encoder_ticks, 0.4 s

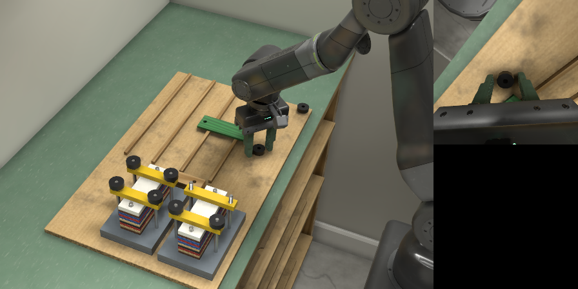R joints 9 34 96 0 49 -149, 487 -135 29, 0 0 -100, 64 76 0, 43. Torso joints 412. Base. Camera 153 911 1008, 29 -69 -66, -91 -41 3
2153,2439,3142,2050,2611,350,43,412,0,0,2048

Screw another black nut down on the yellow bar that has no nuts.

2152,2442,3143,2050,2608,355,17,412,0,0,2048
